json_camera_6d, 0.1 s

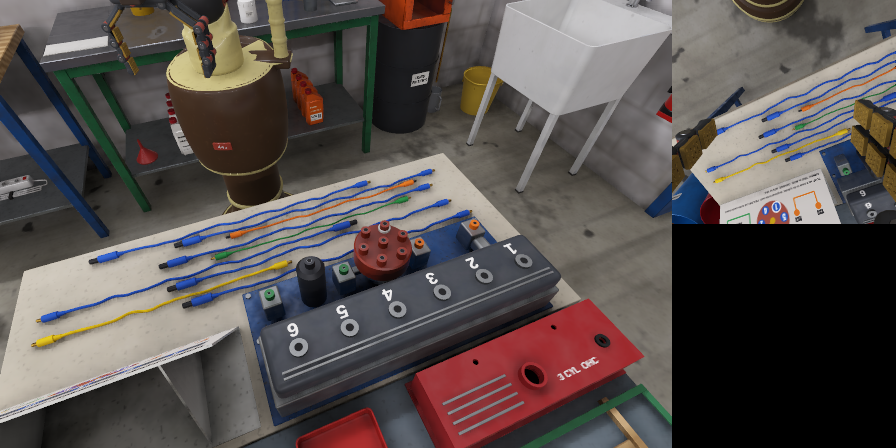R -305 -282 658, 2 65 76, 100 1 -3, 132. Base. Camera 659, -2 -65 -76
{"arm": {"position": [-0.305, -0.282, 0.658], "rotation": [0.024, -0.761, 0.648, 1.000, 0.006, -0.030], "gripper": 0.132}, "base": [0.000, 0.000, 0.000]}

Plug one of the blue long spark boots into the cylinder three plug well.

{"arm": {"position": [-0.305, -0.283, 0.658], "rotation": [0.024, -0.760, 0.649, 1.000, 0.005, -0.030], "gripper": 0.132}, "base": [0.033, -0.007, 0.000]}
